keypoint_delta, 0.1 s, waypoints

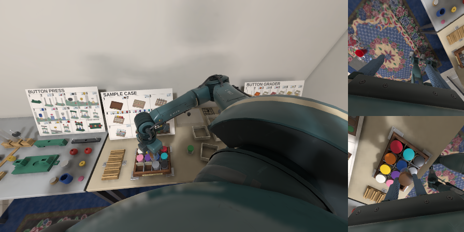R -101 502 279, 1 100 0, 76 -1 -65, 34. L -482 277 -78, 0 100 0, 71 0 71, 110. Base. Head -45 43. Camera 1405, 0 68 73, 100 0 0

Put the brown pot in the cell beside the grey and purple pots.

R472511478524499478471500522 L500501500 B500500500 E503500
